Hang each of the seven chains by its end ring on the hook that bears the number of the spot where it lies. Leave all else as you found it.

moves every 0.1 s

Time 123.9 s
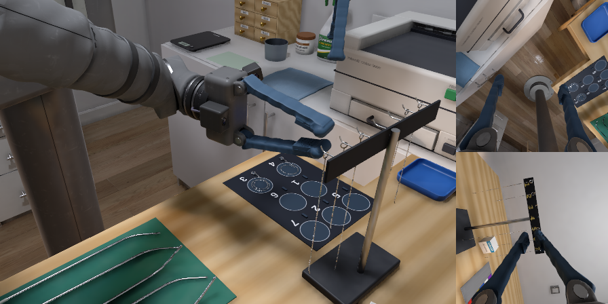C533 R531565356580500440500400500013e444520333 L561576470500600500480500402124e521533540

hold
R499501502504501499493
R498502503508503499500
R497504507514505498500e502510500
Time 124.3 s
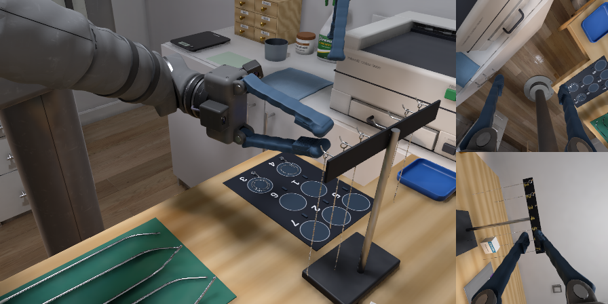C533 R531565357580502439500400496010e444522333 L561576470500600500480500402124e521533540

R496505510519507497500e503514501
R497506515521507497500e506517504
R497508520522508497500e508520507
R498510525522508497500
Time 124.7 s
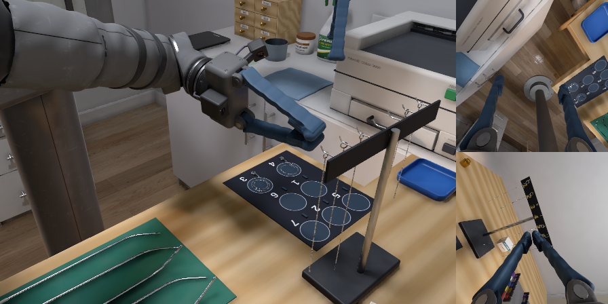C533 R530567361574515435496404472002e446527334 L561576470500600500480500402124e521533540

R498512530522508497500
R499513534522508497500
R500514538522508497500e517518524
R501516542522508497500e518514528
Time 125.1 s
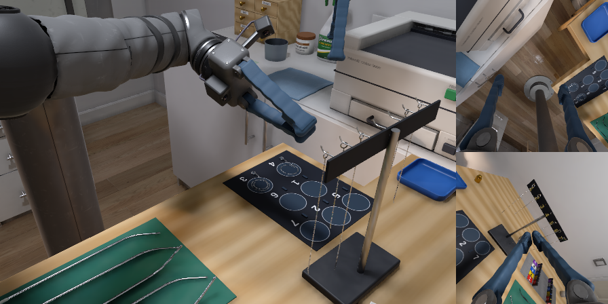C533 R529571371569529434490414451002e451535341 L561576470500600500480500402124e521533540

R501518544522508497500
R501519545522508497500
R502520545522508497500
R502521545522507497500
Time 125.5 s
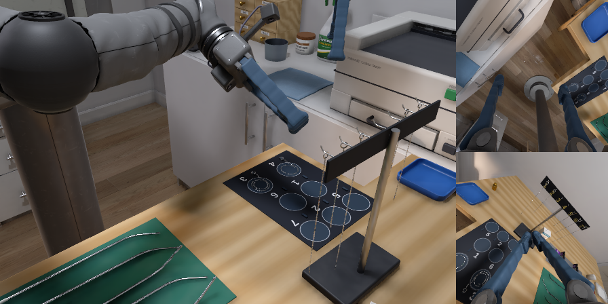C533 R530578388563546438480433429002e457539352 L561576470500600500480500402124e521533540

R502522544522507497500
R503523543522507497500
R503525543523508497500
R504527542523508497500
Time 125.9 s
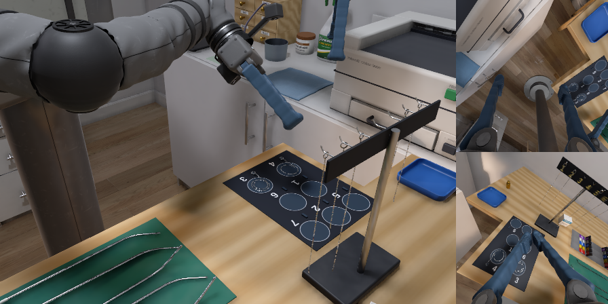C533 R530586404559560447470455416002e460544361 L561576470500600500480500402124e521533540

R503529540522507497500
R503531538522507496500
R503533536522507496500
R503536533523507496500
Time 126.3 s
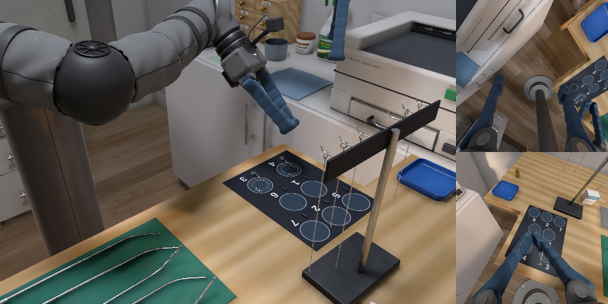C533 R531597418557571459460480410002e461553368 L561576470500600500480500402124e521533540

R503539529523507497500
R502539522523507497500
R501536515522507497500
R501528508519506497500
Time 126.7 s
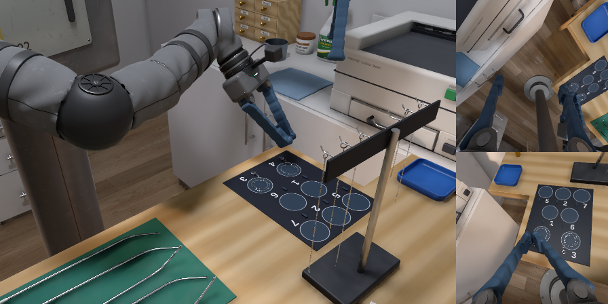C533 R532609426556578472453503412002e458564369 L561576470500600500480500402124e521533540

R500519503515505497500
R500510502509502498500
hold
hold
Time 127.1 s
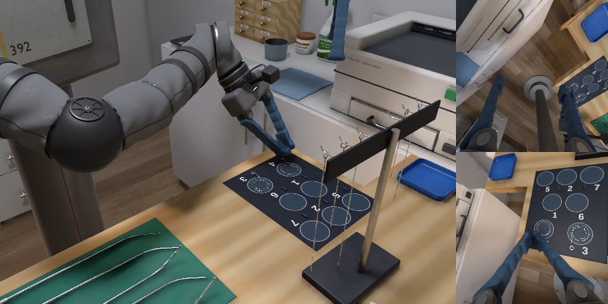C533 R532616427557580482448518417002e455568366 L561576470500600500480500402124e521533540

hold
hold
hold
hold
